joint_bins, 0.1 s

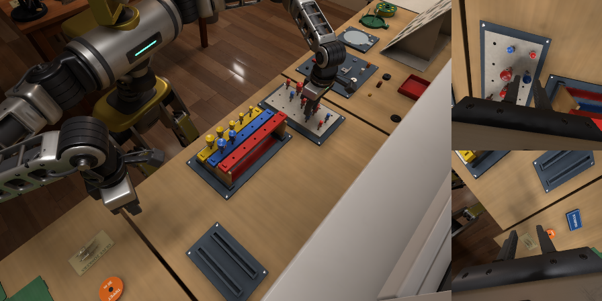R joints 103 74 -83 122 104 -105 -13, 340 -300 1023, 0 0 -100, 90 -44 0, 40. L joints 101 47 -113 84 99 -76 26, 505 285 888, 0 0 -100, -15 -99 0, 27. Torso joints 374. Base. Camera 635 -351 1527, -34 44 -83, 81 59 -2

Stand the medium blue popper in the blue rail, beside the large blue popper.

128 128 128 128 128 128 128 92 126 128 128 128 127 131 128 63 128 128 128 128
